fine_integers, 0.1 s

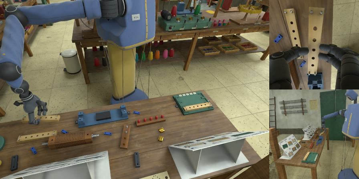R 298 -914 87, 1 -1 -100, -83 55 -1, 28, tips 0 -27 159, 15 24 160, -15 23 161. Base. Camera 1098 -800 880, -57 45 -68, 60 80 2
29758,-91371,8694,-14848,27615,-145,2795,0,-2697,15904,1517,2353,16020,-1517,2342,16054,0,0,0

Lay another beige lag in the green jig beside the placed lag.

31910,-87127,11458,-14959,27536,-127,1335,0,-2184,15666,1517,1884,15815,-1517,1885,15894,-10,13,-1
